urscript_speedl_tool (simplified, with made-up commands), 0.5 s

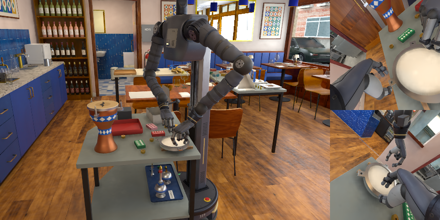R 34 590 1466, 4 99 -16, 29 -17 -94, 27, tips 15 26 124, 24 68 125, 6 68 125, -10 41 62, -22 40 56. L 87 591 1286, -1 100 -2, 96 1 29, 35, tips 15 -21 124, 24 -72 125, 6 -72 125, -10 -41 62, -21 -39 56. Base. Camera 666, 0 30 95, 100 0 0

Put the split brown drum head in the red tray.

right: speedl(in_tool([0.001, 0.003, -0.011, 0.00, 0.00, 0.00]), a=5)
right: rq_move(182)
right: set_thumb([0.000, 0.000, 0.000])
right: set_index([0.000, 0.000, 0.000])
right: set_middle([0.000, 0.000, 0.000])
right: set_ring([0.000, -0.003, 0.007])
right: set_little([-0.001, 0.000, 0.002])
left: speedl(in_tool([0.000, 0.000, -0.012, 0.00, 0.00, 0.00]), a=5)
left: rq_move(157)
left: set_thumb([0.000, 0.003, 0.001])
left: set_index([-0.001, -0.007, 0.001])
left: set_middle([0.000, 0.004, -0.002])
left: set_ring([0.000, 0.002, 0.006])
left: set_little([-0.001, 0.000, 0.002])
set_base([0.000, 0.000, 0.000])
